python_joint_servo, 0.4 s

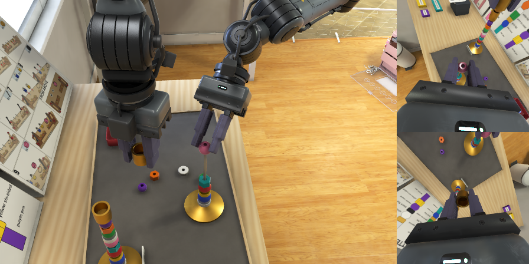R joints 127 19 -141 86 -54 37 -165, 572 -212 285, 0 0 -100, 67 74 0, 29. L joints 62 27 -74 106 -41 -34 -94, 535 -80 216, 50 -61 -62, -77 -64 0, 25. Torso joints 530. Base. Camera 973 -292 738, -64 29 -71, 41 91 0
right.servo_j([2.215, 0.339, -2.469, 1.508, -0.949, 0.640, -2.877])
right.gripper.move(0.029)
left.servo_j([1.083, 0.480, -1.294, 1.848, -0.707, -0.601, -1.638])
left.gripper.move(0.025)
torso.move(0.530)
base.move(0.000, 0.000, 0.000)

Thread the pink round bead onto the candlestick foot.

right.gripper.move(0.000)
left.servo_j([1.004, 0.483, -1.364, 1.783, -0.535, -0.585, -1.787])
left.gripper.move(0.017)
